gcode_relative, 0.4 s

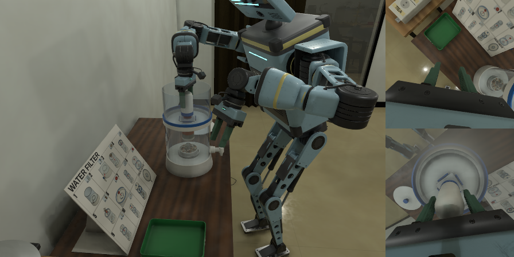R 478 10 321, 0 0 -100, 63 78 0, 65. L 454 353 313, 40 9 -91, 23 -97 0, 44. Base. Camera 720 1090 761, -21 -86 -46, -97 25 -3

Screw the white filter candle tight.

T1 G91 G1 X0.0 Y0.0 Z0.1 A0.0 B0.0 C44.5 S65.0
